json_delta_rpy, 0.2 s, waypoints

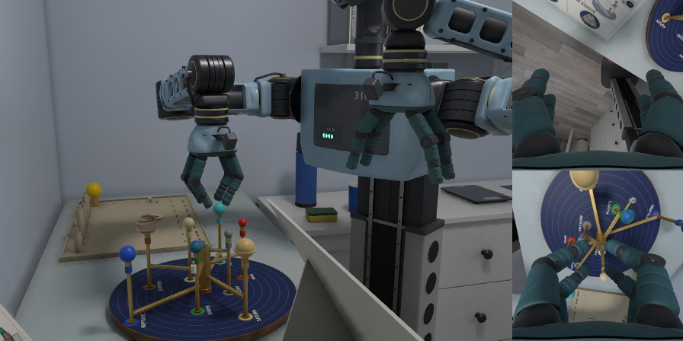R 452 -59 215, 1 1 -100, 96 -30 1, 19, tips 18 -17 131, 19 18 131, -19 17 131, -19 -17 131. L 371 263 307, 0 0 -100, 0 -100 0, 112, tips 19 66 131, 19 -66 131, -19 -66 131, -19 66 131. Base. Camera 1007 615 448, -69 -70 -21, -71 70 0

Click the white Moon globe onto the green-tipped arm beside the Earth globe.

{"right": {"position": {"x": -16.3, "y": -85.7, "z": -6.2}, "rotation": {"roll": -0.5, "pitch": 0.6, "yaw": -13.0}, "index": {"index_x": 0.0, "index_y": 0.9, "index_z": 0.2}, "middle": {"middle_x": 0.0, "middle_y": 1.0, "middle_z": 0.2}, "ring": {"ring_x": 0.0, "ring_y": -0.7, "ring_z": 0.2}}, "left": {"position": {"x": 0.6, "y": -0.4, "z": -0.6}, "rotation": {"roll": 0.1, "pitch": 0.1, "yaw": 0.0}}, "base": {"forward": 0.0, "left": 0.1, "turn_left": 0.0}}
